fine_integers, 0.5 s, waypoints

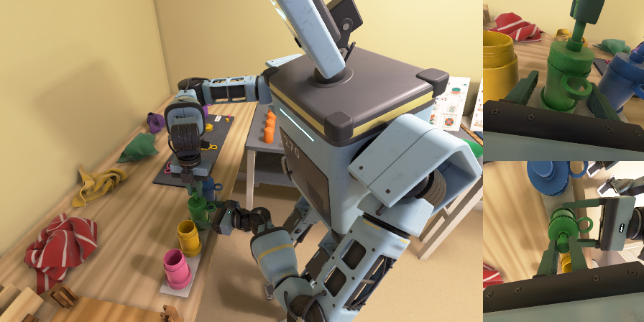R 406 -98 167, 0 1 -100, -88 48 1, 19. L 394 -88 71, 78 -60 -17, -61 -80 -1, 80. Base. Camera 445 464 718, -26 -75 -61, -95 32 1
40581,-9781,16731,16040,-27011,-130,1903,39366,-8826,7084,20227,-6888,17027,8027,0,0,0

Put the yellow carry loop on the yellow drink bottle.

40562,-9781,17433,16043,-27015,-111,3603,35496,-2328,7131,20215,-6880,17040,8027,8,-1,-1
